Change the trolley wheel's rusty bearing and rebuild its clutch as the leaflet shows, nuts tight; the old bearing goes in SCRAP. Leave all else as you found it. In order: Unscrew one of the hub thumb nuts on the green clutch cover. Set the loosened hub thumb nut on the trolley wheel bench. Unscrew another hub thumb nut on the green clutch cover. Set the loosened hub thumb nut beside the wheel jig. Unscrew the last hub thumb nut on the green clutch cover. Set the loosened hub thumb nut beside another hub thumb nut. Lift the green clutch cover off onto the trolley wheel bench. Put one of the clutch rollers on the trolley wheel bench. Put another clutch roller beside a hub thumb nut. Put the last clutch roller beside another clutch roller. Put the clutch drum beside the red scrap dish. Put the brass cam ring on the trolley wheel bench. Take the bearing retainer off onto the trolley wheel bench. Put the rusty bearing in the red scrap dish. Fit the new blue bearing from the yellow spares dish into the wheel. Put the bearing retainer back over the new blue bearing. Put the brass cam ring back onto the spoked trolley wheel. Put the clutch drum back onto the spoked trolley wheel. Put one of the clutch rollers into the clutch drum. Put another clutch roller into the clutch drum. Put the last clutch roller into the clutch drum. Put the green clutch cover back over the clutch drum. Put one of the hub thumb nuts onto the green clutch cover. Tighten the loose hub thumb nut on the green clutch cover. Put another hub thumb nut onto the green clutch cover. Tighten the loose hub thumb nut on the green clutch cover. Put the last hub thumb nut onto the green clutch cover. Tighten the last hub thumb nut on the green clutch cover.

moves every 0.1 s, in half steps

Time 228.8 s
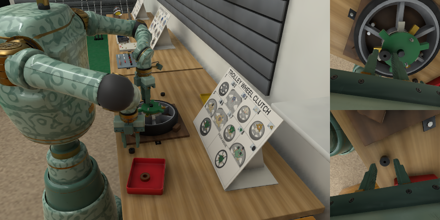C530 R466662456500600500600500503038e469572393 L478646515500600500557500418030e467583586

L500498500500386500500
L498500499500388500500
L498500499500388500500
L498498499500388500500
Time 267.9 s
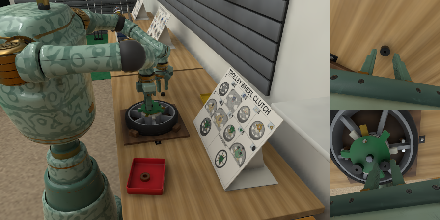C530 R481645499500600500517500402024e474563432 L495664577500600500582500557036e439580611

R501500498499612502500
R501500498499612502500
R501500498499612502500
R501500498497612501500
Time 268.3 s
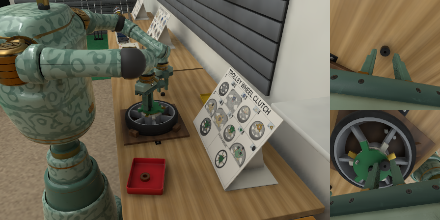C530 R481645499500600501439500421024e475568430 L495664577500600500582500557036e439580611

R501500498497612501500
R501500498497614501500
R499500497499612502500
R499500497499604502510
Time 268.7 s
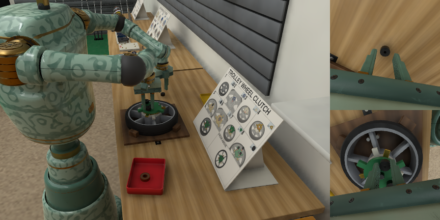C530 R481645499500600500400500492024e474572429 L495664577500600500582500557036e439580611

R499500497499566502506
R498500499
hold
R497500501500492500500
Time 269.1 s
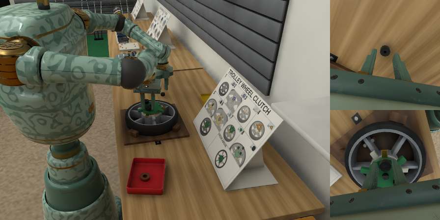C530 R481645499500600500401500511030e474574428 L495664577500600500582500557036e439580611

R500500500500456500500
R500500500500416500500
R498498499500398500500
R498498499500394500500
